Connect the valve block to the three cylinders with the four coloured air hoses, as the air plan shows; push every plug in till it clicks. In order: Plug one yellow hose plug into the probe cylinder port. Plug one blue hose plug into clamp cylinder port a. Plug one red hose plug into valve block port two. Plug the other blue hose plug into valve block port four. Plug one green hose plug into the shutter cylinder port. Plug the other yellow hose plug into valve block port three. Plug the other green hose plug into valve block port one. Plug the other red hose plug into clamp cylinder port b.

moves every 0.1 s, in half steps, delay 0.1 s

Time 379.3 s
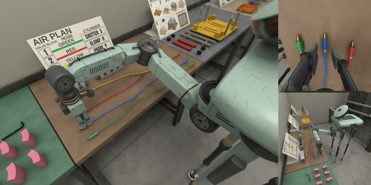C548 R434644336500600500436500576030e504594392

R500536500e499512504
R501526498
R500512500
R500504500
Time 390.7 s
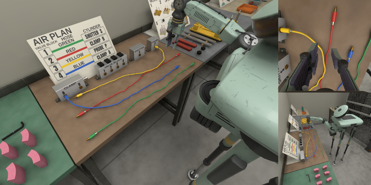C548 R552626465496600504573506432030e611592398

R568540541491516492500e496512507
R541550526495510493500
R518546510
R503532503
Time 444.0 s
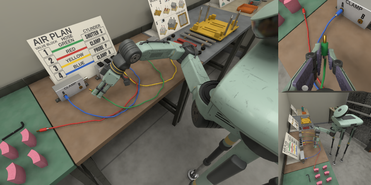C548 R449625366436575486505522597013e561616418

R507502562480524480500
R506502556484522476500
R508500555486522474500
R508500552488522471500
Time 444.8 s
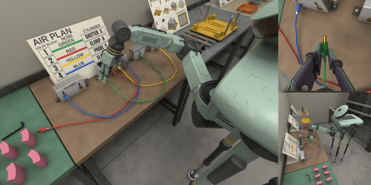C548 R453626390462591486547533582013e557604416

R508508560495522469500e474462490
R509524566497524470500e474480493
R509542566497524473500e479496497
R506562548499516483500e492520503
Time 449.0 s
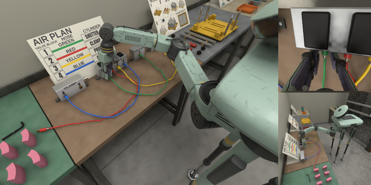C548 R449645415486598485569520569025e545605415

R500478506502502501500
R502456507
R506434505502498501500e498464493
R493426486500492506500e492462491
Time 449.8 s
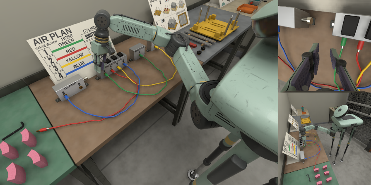C548 R440626403474595483556529577029e541599413

R443498423502478531500e489530504
R444500424502476531500e485528502
R444500424505474528500
R442500420509474524500
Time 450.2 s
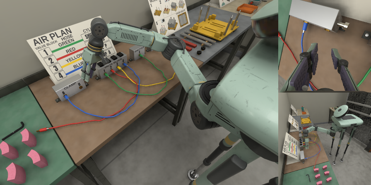C548 R428626386458588479534537586031e537604413

R438500413513472519500e448506484
R438500413518470510500e436488473
R442500417521470500500e421472460
R445500423521474492500e415466449
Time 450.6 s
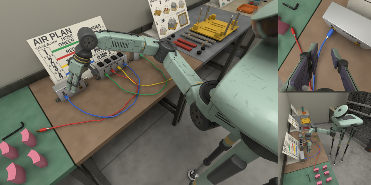C548 R415626368456588481512527596031e523602407

R450502427522476484500e409464436
R455502433520476480500e406464425
R458500436520478477500e408466414
R458500436518478476500e410470402
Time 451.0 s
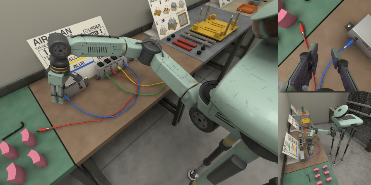C548 R405626353472595487497512599031e503594391

R456500435517478475500
R455502433515480476500
R456506435513482479500
R456510438512484481500
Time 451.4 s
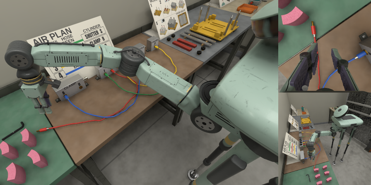C548 R395627339491599495483504598031e484592365

R462526446510486485500
R468546451508488491500
R480550474505494494500
R491542492
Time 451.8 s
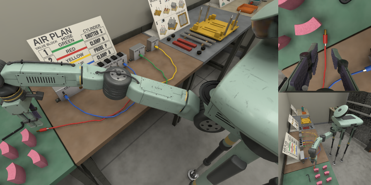C548 R389634329501600499474501597031e475596340

R497524500502500501500
hold
R500500500
hold
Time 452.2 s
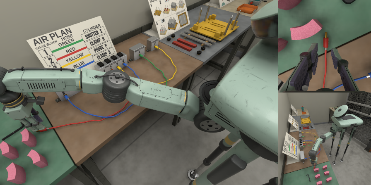C548 R389637329500600500474500597031e475597343

hold
R500506503
R500512503
R502524504
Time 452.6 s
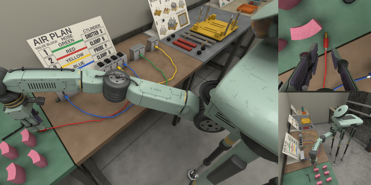C548 R389639330500600500474500597031e475598344

R502534504
R502542504e506512529
R502542501e504516525
R502534501e503514518
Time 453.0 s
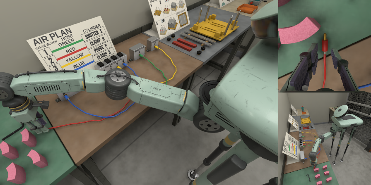C548 R389647331500600500474500597031e476601350

R500524500
R500512500
hold
hold
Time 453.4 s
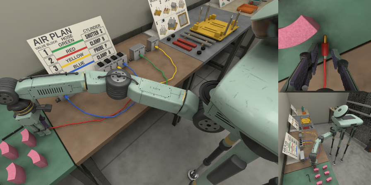C548 R389650331500600500474500597031e476602351

R500500500500500500470
hold
hold
hold
hold
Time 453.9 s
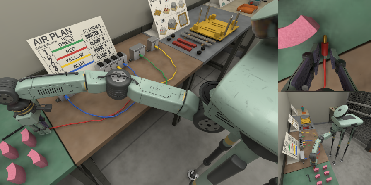C548 R389650331500600500474500597015e476602351

hold
hold
hold
hold
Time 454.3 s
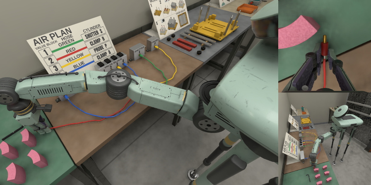C548 R389650331500600500474500597013e476602351

hold
R500486500
R500470500
R500446500499502502500
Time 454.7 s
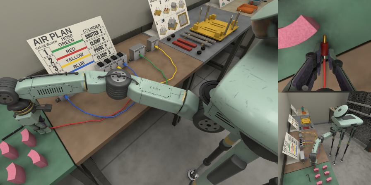C548 R389648331500600500474500597013e476601350

R502430504498506506500
R508428515494514513500
R516436527488520519500
R524456537486522522500e557480617
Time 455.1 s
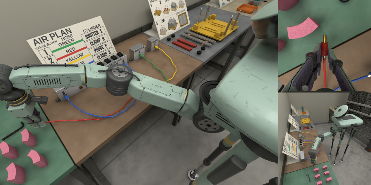C548 R390634333493600497481501598013e481595359

R528472538485522524500
R528486538483522522500
R528494538480522523500
R527498539479522521500
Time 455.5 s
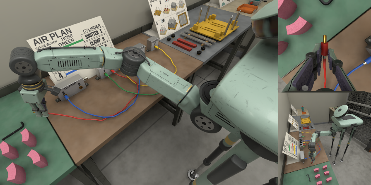C548 R396629341474596489497510599013e494595383

R527498539480522520500e567520578
R528500541479524518500e570520572
R529500539477524514500
R533500545475524510500
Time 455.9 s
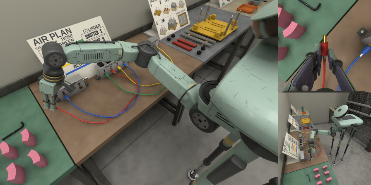C548 R402628349457588481512526596013e509600398

R534500546475524504500
R536500547477526496500
R536500547478526489500e540508524
R536502550479524484500e532500518
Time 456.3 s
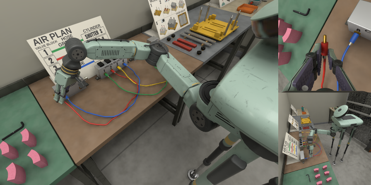C548 R409628359452584475529543586013e520605406

R539502553480524480500e529500515
R539504553483522477500e525498511
R542508555484522476500
R546522559486524477500
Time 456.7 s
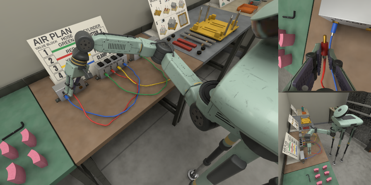C548 R418629370459586471550548572013e527605409

R545538561487524478500
R531558541491514486500e529526515
R514568518
R505558507
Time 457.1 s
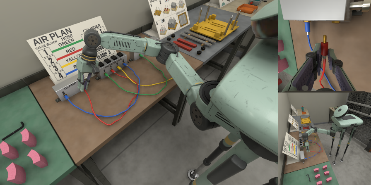C548 R426638381466589468565547560013e533610413

R500540503
R500518500
hold
hold
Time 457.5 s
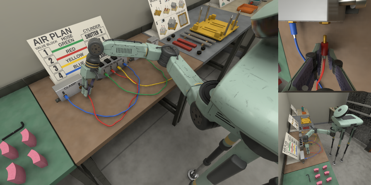C548 R426645381466589468564546561013e533613413

R492498509
R485498517500498500500
R485500517
R488500514502498501500
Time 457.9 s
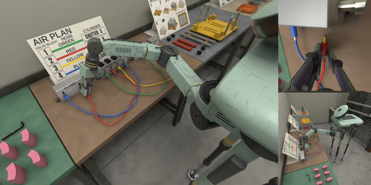C548 R424645383467589468564546561013e531614412

R487498515502500501500
R487498515502502501500
R485500517e493490496
R486498519503502503500
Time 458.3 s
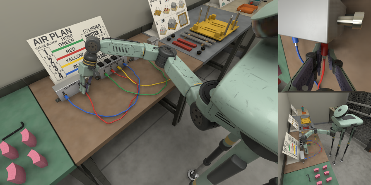C548 R422645386466589468564546562013e529613411

R486498522
R485498524502504504500
R485498524
R490498520505506504500
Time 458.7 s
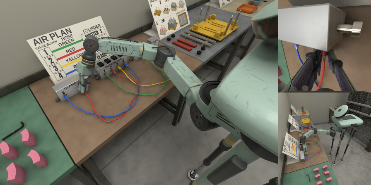C548 R420645388466588468563547562013e528613411

R489498522
hold
hold
R494498513503502503500
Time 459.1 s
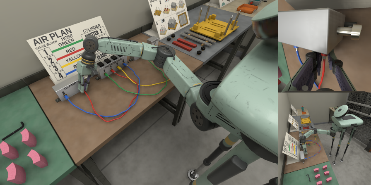C548 R420645388466589468564546562013e528613411

R498500506502500501500
R500500500502500501500
R503500497500498500500
R503500497
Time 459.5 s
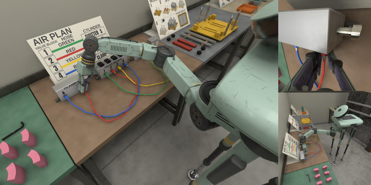C548 R420645388466589468563546562013e528613411

hold
hold
R503500497501500498511
hold
hold
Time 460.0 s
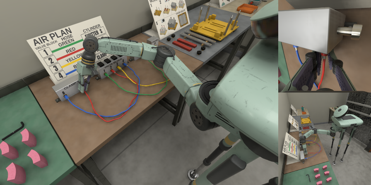C548 R420645387467589469563545563019e528613411

hold
hold
hold
R503494503
R505482510
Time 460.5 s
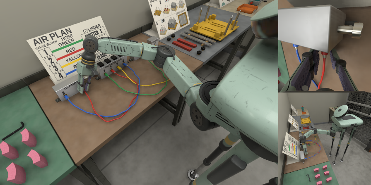C548 R420645387467589469563545563024e528612411

R511464518499502502500
R520442523500502503500e517470505
R529424528503502508500e535464509
R532412531508504518500e548466513
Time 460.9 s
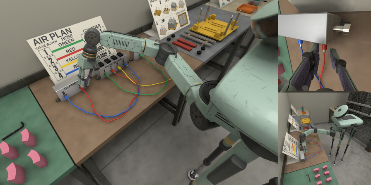C548 R424633392464588470563547562024e532607412

R533408532509506526540e563474516
R533410526510506531540e572482515
R536418505513508533540e576484514
R539428471516508530540
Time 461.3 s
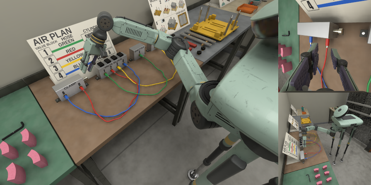C548 R431614397444581480555554564035e548603415

R541448438521508524540
R536472414526510515536
R531490402527512508500e526436486
R530498399528510501500e501418474
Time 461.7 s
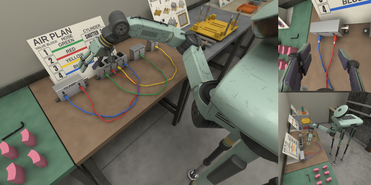C548 R439607380433574499553548569070e558593414

R529502406527510497500e479434476
R527502412523508499500e454468483
R520500432515506498500e444498494
R513498452508502499500e456504496
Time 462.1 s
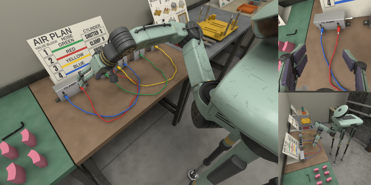C548 R445607362434574516558536573080e550585410

R507500471e477500496
Re491500498
hold
R499500502500500500500
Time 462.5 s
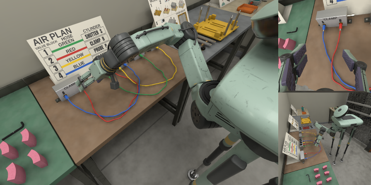C548 R446607358434573518558535573080e547585410

R500500500
hold
hold
hold
hold
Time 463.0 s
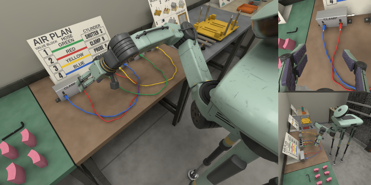C548 R446607358434573518558535574080e547585410

hold
hold
hold
hold
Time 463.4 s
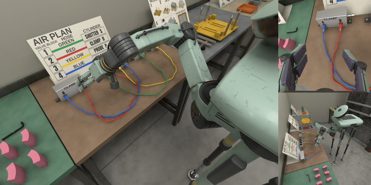C548 R446607358434573518558535574080e547585410

hold
hold
hold
hold
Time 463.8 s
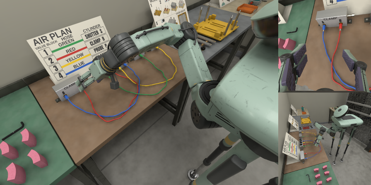C548 R446607358434573518558535574080e547585410

done
